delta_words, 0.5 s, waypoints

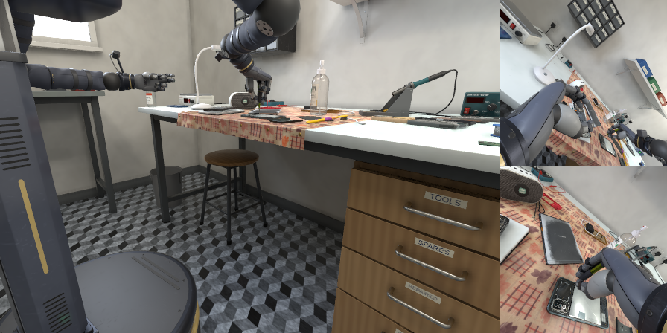R 32 41 975, 11 98 14, 73 -17 66, 3, tips 16 37 124, 24 54 125, 6 56 125, -10 42 56, -22 42 51. L -338 -49 1104, 95 0 -33, -33 0 -95, 35, tips 15 -22 124, 24 -72 125, 6 -72 125, -10 -40 66, -22 -39 59. Base. Camera 856, 0 29 96, 100 0 0

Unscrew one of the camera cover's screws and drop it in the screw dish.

R right 2 down 9 near 4 tipnear 1 ccw 23 close 3t500515494i498493497m499490495r499501500l500500500 L right 1 down 1 away 1 tipaway 0 close 1t500500500i500500500m500500500r500500500l500500499 B500500500
